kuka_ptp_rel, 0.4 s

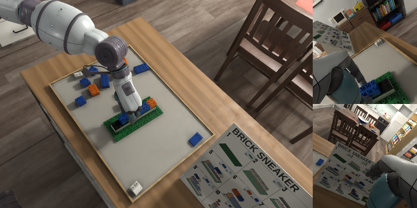R joints 121 67 -38 104 -102 105 -152, 671 -452 365, 0 0 -100, 100 0 0, 119, tips 21 -14 152, 30 130 154, 6 130 155. L joints 138 41 -102 100 120 -51 -37, 728 25 67, 1 -3 -100, -7 100 -3, 13, tips 22 -35 153, 23 -80 154, 9 -56 78. Torso joints 285. Base. Camera 505 -319 848, 37 36 -85, 82 -56 12

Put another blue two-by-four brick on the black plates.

L: PTP_REL {A1 -0.07, A2 -0.05, A3 -0.39, A4 0.25, A5 -0.92, A6 0.95, A7 1.58}
L: GRIP(0.0)
